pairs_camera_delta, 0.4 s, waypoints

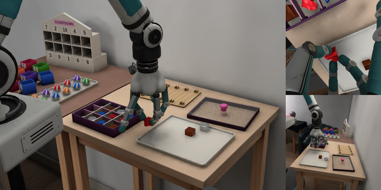R 19 65 1174, 4 91 42, 89 15 -43, 21, tips 0 -19 146, 102 -33 138, 11 14 147, -11 15 147, -103 -33 138. Camera 613, -4 -91 -42

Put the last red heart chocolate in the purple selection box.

position x=-51 y=-25 z=+50 rotation rx=-1.4 ry=-36.4 rz=-16.8 grip=-15 thumb thumb_x=+0 thumb_y=+3 thumb_z=-2 index index_x=+0 index_y=+0 index_z=+0 middle middle_x=-2 middle_y=-3 middle_z=-1 ring ring_x=+2 ring_y=-3 ring_z=-2 little little_x=+0 little_y=+0 little_z=+0
